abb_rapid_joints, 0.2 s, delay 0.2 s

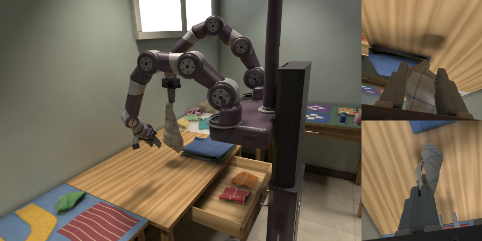R joints -18 23 16 89 -1 49 -66, 478 -58 1168, 5 0 -100, -99 10 -5, 2. L joints 13 47 26 85 52 49 -146, 455 145 994, -4 -62 -79, 100 1 -6, 39. Torso joints 862. Base. Camera -282 989 1485, 53 -78 -32, -84 -54 -7
T_ROB_R: MoveAbsJ [-17.8,23.3,15.7,89.4,-1.0,48.6,-66.0], vmax, fine, tool0;
T_ROB_R: g_MoveTo 2.3;
T_ROB_L: MoveAbsJ [13.0,47.0,25.7,85.0,51.9,48.7,-145.9], vmax, fine, tool0;
T_ROB_L: g_MoveTo 39.1;
Set_torso [862.2];
Set_base [0.0,0.0,0.0];

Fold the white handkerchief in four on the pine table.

T_ROB_R: MoveAbsJ [-18.9,21.0,17.1,93.0,-0.3,48.3,-70.6], vmax, fine, tool0;
T_ROB_R: g_MoveTo 5.4;
T_ROB_L: MoveAbsJ [14.4,49.2,25.9,82.2,52.1,52.8,-152.8], vmax, fine, tool0;
